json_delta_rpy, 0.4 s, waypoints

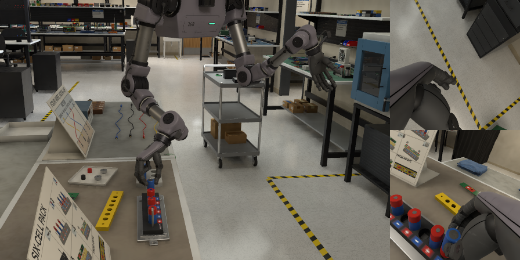R 322 -466 93, 33 -14 -93, -35 -93 2, 19, tips 15 30 124, 22 65 125, 5 64 126, -12 43 56, -28 40 51. L 526 349 388, 81 -4 -58, 45 -61 66, 96, tips 15 12 123, 26 -105 124, 5 -106 125, -16 -106 122, -40 -102 103. Base. Camera 1371 -1273 672, -69 67 -29, 69 72 2

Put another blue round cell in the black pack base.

{"right": {"position": {"x": -0.6, "y": 0.3, "z": -3.5}, "rotation": {"roll": -0.8, "pitch": 1.1, "yaw": 0.0}, "grip": 0.05, "thumb": {"thumb_x": 0.9, "thumb_y": 10.5, "thumb_z": -3.0}, "index": {"index_x": 0.0, "index_y": -5.0, "index_z": -1.2}, "middle": {"middle_x": 0.0, "middle_y": -5.9, "middle_z": -2.1}, "ring": {"ring_x": 0.2, "ring_y": -0.5, "ring_z": 0.1}, "little": {"little_x": 0.3, "little_y": -0.3, "little_z": 0.5}}, "left": {"position": {"x": 0.0, "y": -0.2, "z": 0.0}, "thumb": {"thumb_x": 0.0, "thumb_y": -0.1, "thumb_z": 0.0}}}
